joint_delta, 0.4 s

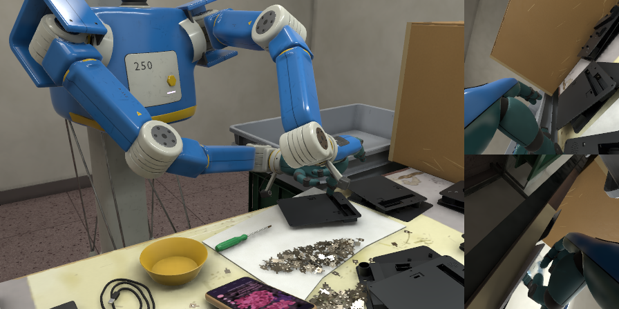R joints 52 -2 -86 73 -45 -88 18, 563 143 791, 83 -55 3, 55 83 12, 5, tips 18 32 107, 18 62 108, 6 43 74. L joints 98 10 -129 54 -83 110 -46, 597 174 813, -21 51 -83, -10 -86 -51, 96, tips 15 12 123, 21 -104 125, 4 -106 125. Torso joints 501. Base. Camera 1022 -606 1155, -67 66 -33, 70 71 0

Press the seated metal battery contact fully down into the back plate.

R500500500500500500500499t500500500i500500500m500500499 L512507503512502505500500t500500500i500499500m500500500 B500500500
